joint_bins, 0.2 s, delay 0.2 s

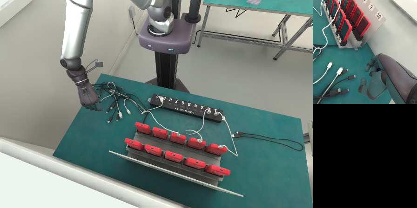R joints 30 47 -10 97 -110 -51 53, 522 -184 124, 5 7 -100, 78 62 8, 10, tips 18 30 107, 18 65 108, 6 44 74, -10 40 66, -21 39 60. Torso joints 747. Base. Camera 736 211 754, -42 -18 -89, -29 96 -6

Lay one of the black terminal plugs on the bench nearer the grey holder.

128 140 127 112 112 112 118 26 128 128 128 128 128 128 128 128 128 128 128 128 128 128 128 128 128 128 128
